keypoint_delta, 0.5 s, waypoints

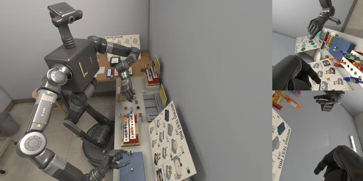R -71 694 285, 99 -16 -4, -3 -42 91, 9, tips 15 30 124, 16 64 125, 6 44 74, -10 41 66, -21 39 60. L -58 665 651, 45 86 -26, 18 20 96, 9, tips 15 -30 124, 15 -64 125, 7 -43 74, -10 -40 66, -21 -39 59. Base. Camera 928, -3 67 74, 100 4 0

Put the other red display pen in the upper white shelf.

R499499501501498503501502495t500500500i499500500m500500500r500500500l500500500 L551493711403522469408507463t500500500i499500500m500500500r500500500l499500500 B500500500
